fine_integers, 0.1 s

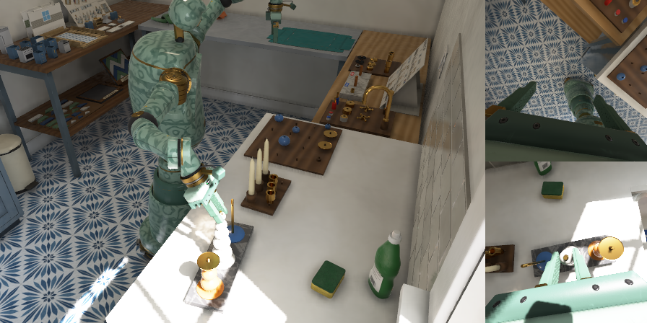R 263 -821 202, 47 -15 -87, -28 -96 1, 25. L 482 307 314, 1 0 -100, 0 -100 0, 110. Base. Camera 312 -1606 945, 1 81 -59, 100 -1 1
26253,-82106,20194,29325,-4124,7752,2456,48190,30700,31415,-31415,-42,-174,11000,0,0,0

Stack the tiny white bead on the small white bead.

26285,-82124,19441,29300,-4123,7855,3867,48198,30723,31408,-31417,-43,-170,11000,21,9,1
